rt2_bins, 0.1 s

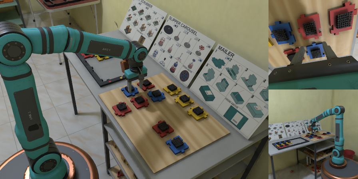R 592 -59 77, 0 2 -100, -98 18 0, 58. Camera -84 -807 893, 52 58 -63, 76 -66 2

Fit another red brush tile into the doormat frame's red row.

0 127 120 125 128 128 128 120
